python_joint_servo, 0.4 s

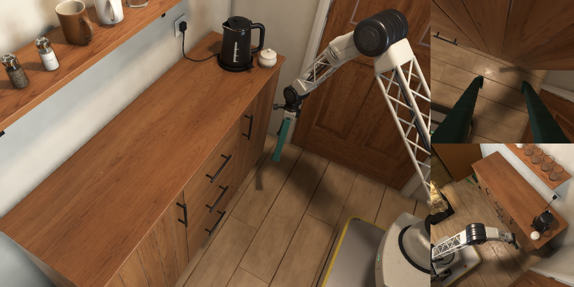R joints 23 46 110 -1 21 -37, 814 -327 348, 5 -3 -100, 25 -97 4, 155. Torso joints 225. Camera 513 942 1822, 31 -57 -76, -86 -51 3
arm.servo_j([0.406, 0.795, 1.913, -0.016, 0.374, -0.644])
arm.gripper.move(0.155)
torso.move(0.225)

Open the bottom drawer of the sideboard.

arm.servo_j([0.293, 0.769, 2.034, -0.025, 0.231, -0.799])
arm.gripper.move(0.097)
